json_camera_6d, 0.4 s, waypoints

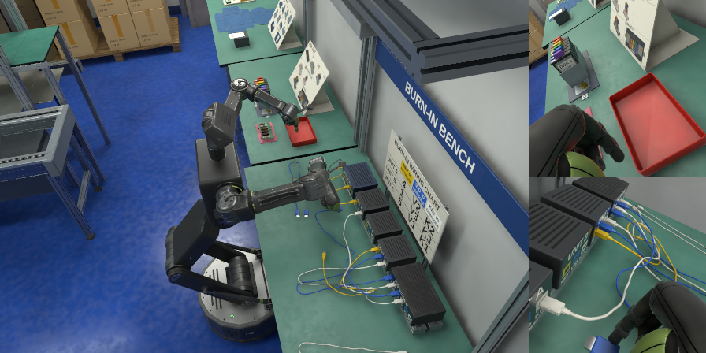R 326 143 1814, 36 66 66, 12 67 -73, 7, tips 16 29 125, 16 58 126, 7 45 63, -10 43 56, -22 42 51. L 162 -253 2122, 24 66 71, 18 69 -70, 11, tips 15 -28 125, 15 -66 125, 6 -43 74, -10 -40 66, -21 -39 60. Base. Camera 1498, -8 -71 -70
{"right": {"position": [0.326, 0.143, 1.814], "rotation": [0.926, -0.342, -0.158, 0.123, 0.671, -0.731], "gripper": 0.007, "thumb": [0.016, 0.029, 0.125], "index": [0.016, 0.058, 0.126], "middle": [0.007, 0.045, 0.063], "ring": [-0.010, 0.043, 0.056], "little": [-0.022, 0.042, 0.051]}, "left": {"position": [0.162, -0.253, 2.122], "rotation": [0.954, -0.297, -0.051, 0.178, 0.690, -0.701], "gripper": 0.011, "thumb": [0.015, -0.028, 0.125], "index": [0.015, -0.066, 0.125], "middle": [0.006, -0.043, 0.074], "ring": [-0.010, -0.040, 0.066], "little": [-0.021, -0.039, 0.060]}, "base": [0.000, 0.000, 0.000]}

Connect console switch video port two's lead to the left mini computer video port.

{"right": {"position": [0.358, 0.145, 1.830], "rotation": [0.915, -0.387, -0.112, 0.193, 0.665, -0.721], "gripper": 0.000, "thumb": [0.017, 0.051, 0.118], "index": [0.020, 0.036, 0.117], "middle": [0.007, 0.045, 0.063], "ring": [-0.010, 0.041, 0.057], "little": [-0.021, 0.041, 0.052]}, "left": {"position": [0.162, -0.253, 2.121], "rotation": [0.954, -0.297, -0.051, 0.178, 0.690, -0.701], "gripper": 0.011, "thumb": [0.015, -0.028, 0.124], "index": [0.015, -0.066, 0.125], "middle": [0.006, -0.043, 0.074], "ring": [-0.010, -0.041, 0.065], "little": [-0.021, -0.039, 0.059]}, "base": [0.000, 0.000, 0.000]}
